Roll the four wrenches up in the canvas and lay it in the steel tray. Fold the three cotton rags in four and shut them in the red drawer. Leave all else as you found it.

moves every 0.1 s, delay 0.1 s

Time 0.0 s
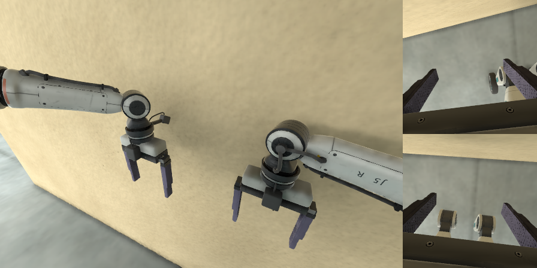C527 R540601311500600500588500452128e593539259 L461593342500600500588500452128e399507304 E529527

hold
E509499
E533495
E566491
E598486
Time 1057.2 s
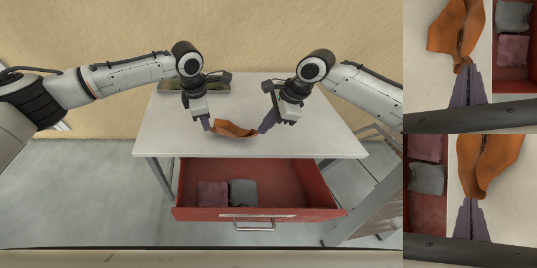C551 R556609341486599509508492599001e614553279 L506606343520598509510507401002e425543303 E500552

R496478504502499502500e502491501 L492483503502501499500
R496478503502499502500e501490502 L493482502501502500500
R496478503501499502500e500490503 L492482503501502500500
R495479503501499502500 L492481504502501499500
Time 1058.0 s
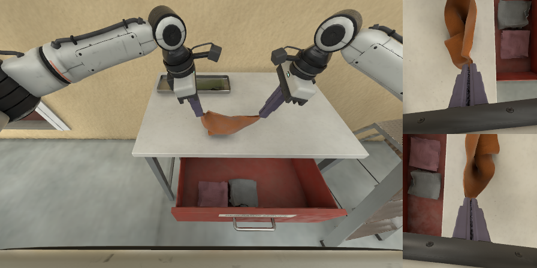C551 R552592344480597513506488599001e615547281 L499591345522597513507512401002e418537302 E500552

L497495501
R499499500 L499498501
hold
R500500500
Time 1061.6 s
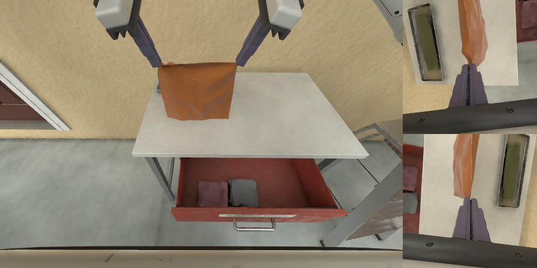C551 R528554357477592530504470595001e595529296 L470554357518594530502530405002e403520294 E500552

hold
hold
hold
hold
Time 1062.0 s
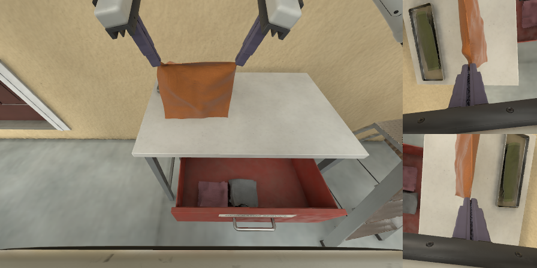C551 R528554357477592530504470595001e595529296 L470554357518594530502530405002e403520294 E500552

hold
hold
hold
hold
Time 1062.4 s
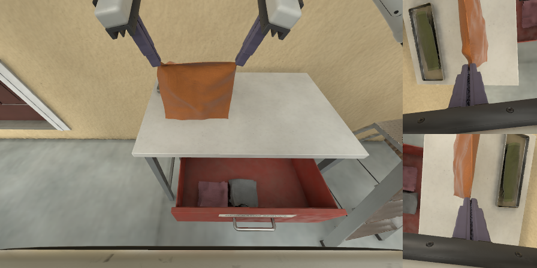C551 R528554357477592530504470595001e595530296 L470554357518594530502530405002e403520294 E500552

hold
hold
hold
hold
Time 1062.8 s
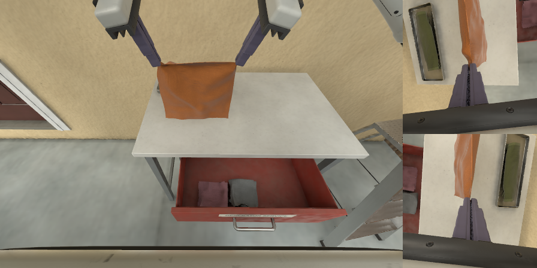C551 R528554357477592530504470595001e595530296 L470554357518594530502530405002e403520294 E500552

hold
hold
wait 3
R500502504 L500503504
R500506509499500500500 L500507509499500500500
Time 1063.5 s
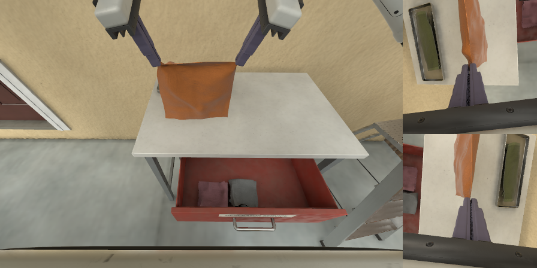C551 R528554357477592530504470595001e595530296 L470554357518594530502530405002e403520294 E500552

R499511513 L500511512498500500500
R499513514498500499500 L500513513498500500500
R499515512498500499500 L500515512498500500500
R499516509498500499500 L501517509498500500500
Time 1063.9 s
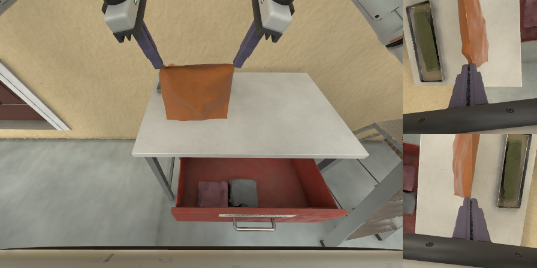C551 R527559363477593527504473596001e591531298 L470560363518595527502527404002e406522297 E500552

R500518504498500499500 L501518505498500500500
R500518500497500500500 L500519500497500500500
R500519495497500500500 L499519494496500500500
R500520490496499500500 L500519491496501500500
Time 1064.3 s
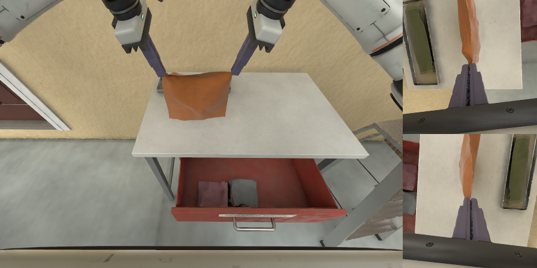C551 R527567363478595523504477597001e590535298 L470568363518596522501523403002e407526297 E500552

R500519487496499500500e507507497 L500520488496501501500
R500518486496500500500 L500519486496500500500
R500517486495500500500 L500517485496500500500
R500516485495499500500 L500515485495500500500
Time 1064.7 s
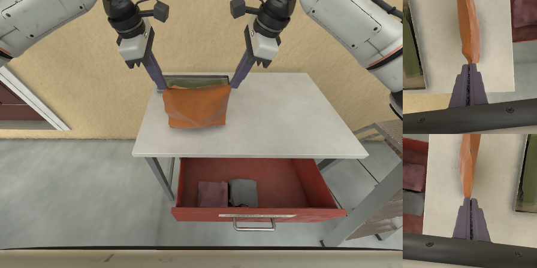C551 R527576357478596517503483599001e593538297 L470577358518597517501517401002e405530297 E500552

R500515484495499500500 L500515484495501500500
R500514483495500500500 L500514483495501500500e493503496
R500513482495500500500 L499513482495500500500
R500513481496499500500 L500513481496500500500
